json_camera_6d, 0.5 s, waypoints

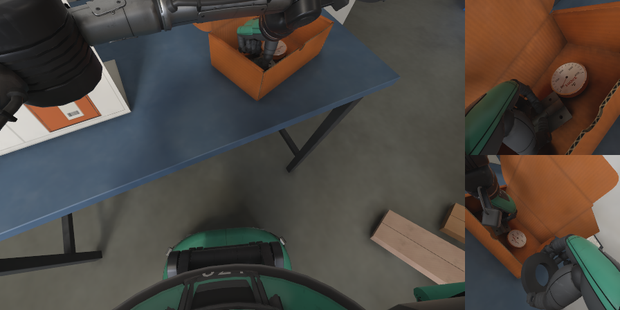R 267 -333 365, -2 41 91, -83 -52 22, 68, tips 15 11 125, 21 95 127, 4 93 125, -13 92 122, -27 91 109. L 66 -240 483, -3 42 91, 37 85 -38, 0, tips 18 -38 106, 18 -61 107, 6 -45 63, -10 -43 56, -22 -42 51. Base. Head -5 50. Camera 355, 2 -42 -91
{"right": {"position": [0.267, -0.333, 0.365], "rotation": [-0.558, 0.750, -0.354, -0.829, -0.516, 0.215], "gripper": 0.068, "thumb": [0.015, 0.011, 0.125], "index": [0.021, 0.095, 0.127], "middle": [0.004, 0.093, 0.125], "ring": [-0.013, 0.092, 0.122], "little": [-0.027, 0.091, 0.109]}, "left": {"position": [0.066, -0.240, 0.483], "rotation": [0.929, -0.324, 0.179, 0.369, 0.848, -0.381], "gripper": 0.000, "thumb": [0.018, -0.038, 0.106], "index": [0.018, -0.061, 0.107], "middle": [0.006, -0.045, 0.063], "ring": [-0.010, -0.043, 0.056], "little": [-0.022, -0.042, 0.051]}, "base": [0.000, 0.000, 0.000], "head": [-0.088, 0.874]}

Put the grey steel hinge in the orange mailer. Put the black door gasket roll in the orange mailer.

{"right": {"position": [0.267, -0.333, 0.365], "rotation": [-0.558, 0.750, -0.354, -0.829, -0.516, 0.215], "gripper": 0.053, "thumb": [0.014, 0.048, 0.116], "index": [0.020, 0.085, 0.128], "middle": [0.005, 0.074, 0.123], "ring": [-0.012, 0.086, 0.122], "little": [-0.027, 0.093, 0.108]}, "left": {"position": [0.066, -0.233, 0.499], "rotation": [0.929, -0.324, 0.177, 0.368, 0.849, -0.379], "gripper": 0.000, "thumb": [0.018, -0.037, 0.106], "index": [0.018, -0.061, 0.107], "middle": [0.006, -0.045, 0.062], "ring": [-0.010, -0.043, 0.056], "little": [-0.022, -0.042, 0.051]}, "base": [0.000, 0.000, 0.000], "head": [-0.086, 0.874]}
